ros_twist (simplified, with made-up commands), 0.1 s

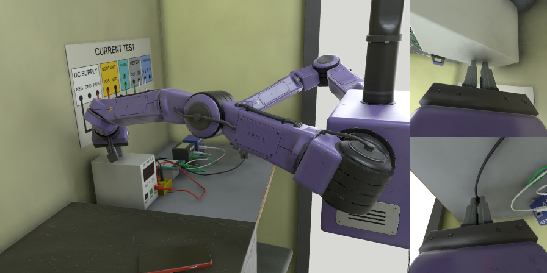R 496 -365 46, 14 -44 -89, 95 30 0, 8. L 755 47 163, 38 -58 -72, 84 54 2, 13. Base. Camera 22 838 512, 45 -85 -29, -89 -46 -5

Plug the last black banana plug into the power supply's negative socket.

right_twist: {linear: {x: -0.079, y: 0.228, z: 0.015}, angular: {x: 0.05, y: 0.02, z: 0.81}}
right_gripper: {position: 0.000}
left_twist: {linear: {x: 0.000, y: 0.000, z: 0.000}, angular: {x: 0.00, y: 0.00, z: 0.00}}
left_gripper: {position: 0.014}
cmd_vel: {linear: {x: 0.000, y: 0.000}, angular: {z: 0.00}}
